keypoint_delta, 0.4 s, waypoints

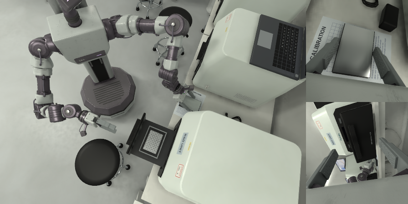R -163 854 173, 92 14 -37, -13 99 4, 104. L 282 981 370, 67 67 -32, -43 0 -90, 84. Camera 1751, 4 93 35, 100 -4 0

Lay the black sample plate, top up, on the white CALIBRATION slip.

R500501500500498501501498500 L500501500492500483509501518
